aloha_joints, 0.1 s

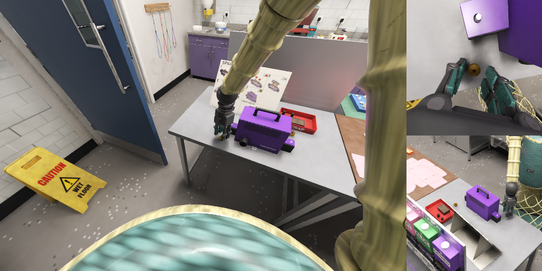R joints 146 -10 20 113 -6 -33 72, 640 9 849, -1 -1 -100, -70 -71 1, 44. Torso joints 515. Base. Camera 130 15 1364, 68 13 -73, 18 -98 0
[2.548, -0.177, 0.350, 1.964, -0.103, -0.577, 1.254, 0.39, 0.515, 0.000, 0.000, 0.000]

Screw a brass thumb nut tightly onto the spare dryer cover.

[2.523, -0.187, 0.342, 1.964, -0.102, -0.549, 1.254, 0.39, 0.515, 0.000, 0.000, 0.000]
